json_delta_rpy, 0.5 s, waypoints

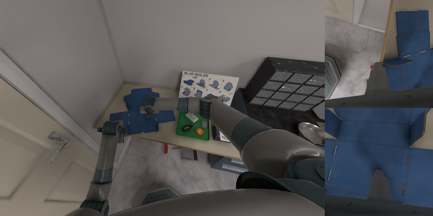R 696 -15 18, 32 14 -94, -6 -98 -17, 0. L 555 158 43, 34 -3 -94, 94 -8 34, 0. Base. Head -12 50. Camera 126 -16 794, 63 -13 -77, -21 -98 0

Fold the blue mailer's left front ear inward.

{"right": {"position": {"x": 0.0, "y": 0.1, "z": -11.7}, "rotation": {"roll": -0.5, "pitch": -0.2, "yaw": -0.1}}, "left": {"position": {"x": 2.0, "y": -0.4, "z": 0.0}, "rotation": {"roll": -0.1, "pitch": -0.5, "yaw": 0.2}}, "base": {"forward": 0.5, "left": 0.4, "turn_left": 0.0}}
